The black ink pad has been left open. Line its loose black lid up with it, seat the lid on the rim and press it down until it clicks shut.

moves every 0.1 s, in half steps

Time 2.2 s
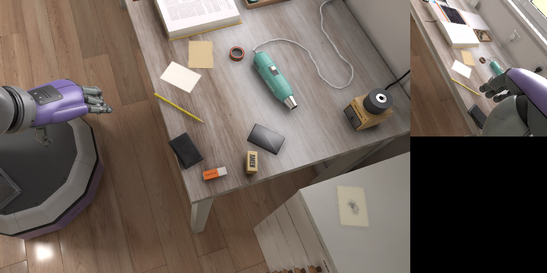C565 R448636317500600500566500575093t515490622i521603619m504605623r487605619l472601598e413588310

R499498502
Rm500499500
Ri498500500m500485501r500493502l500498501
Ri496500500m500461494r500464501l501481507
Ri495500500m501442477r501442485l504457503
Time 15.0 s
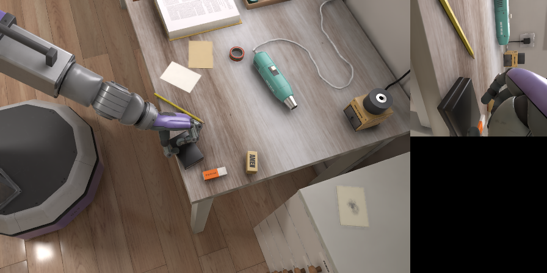C565 R499693326536574443584500554016t517523605i517572605m506535585r492531577l482532569e437644345

R501502498t500501499i500498500m500500501l500500501
Rt500503498i500497499m500500499r500500498l501500500
R500500500t500501500i500499500m500501501r500500501l500501501
R500500500i500498500m500501500r500499500
Ri500501501m500501502r500500501
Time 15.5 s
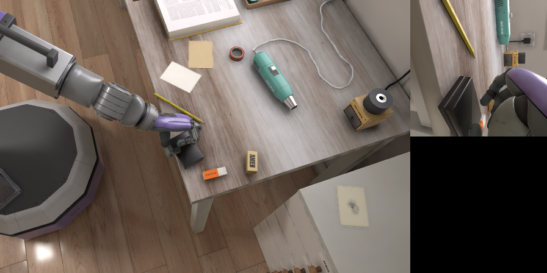C565 R500694326536574443584500554013t517525604i517570605m506536586r492531578l482532570e438644344

hold
hold
R500504500
R500508500
R498510499
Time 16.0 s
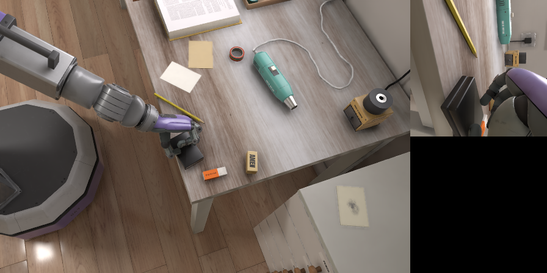C565 R500695326536574443584500554013t517525604i517571605m506536587r492531578l482533570e438645344

R497508501
R497508501
R499510502t501500500i500499500
R500514500
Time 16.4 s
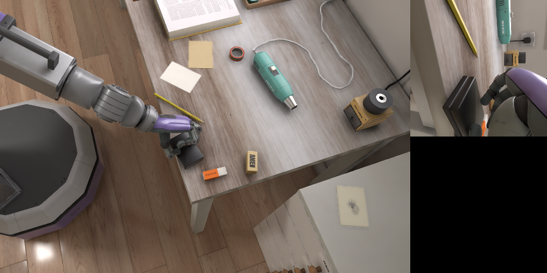C565 R500695326537574443585499553014t516525604i517571605m506536587r492531578l482533570e438646344

R500516500
R500518500
R500520500
Rt502501500m500499498r500499498l501499499
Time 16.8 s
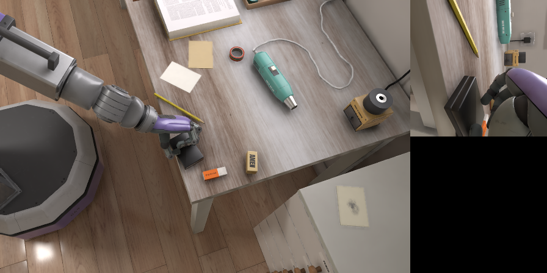C565 R499695326537574444585499553013t516525603i517571604m506536587r492531578l482533570e438646344

Rm500499496r500499496l501499498
Rm500498496l501499497
R502516501m500499497r500499497
R502506501m500499498r500500497l501500498
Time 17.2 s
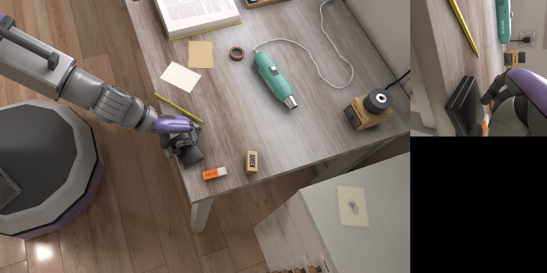C565 R499695326537574444585498553013t516526603i517572604m506535583r492530575l482531567e437646344

R502496501r500500498l501500499
R500488500t501500501m500500501r500500499l501500501
R500480500t500499501i500500501m500501503r500501503l500501502
R499480502t500498501i500501500
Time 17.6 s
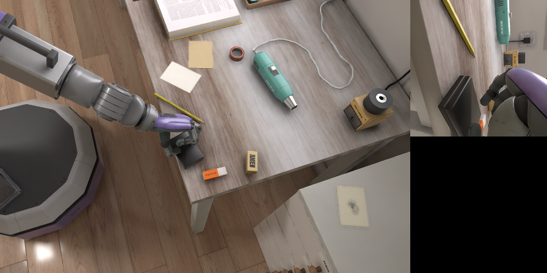C565 R500693326536574444584500554012t517525604i517571605m506535584r492531575l482532568e437644344

R499484502t500498500i500502500m500501503r499501503l500501502
R500494500498500504500t499495501i499505500m500501503l500501502
R498500499498500505500t499493502i499507500
Rt498489505i498509505
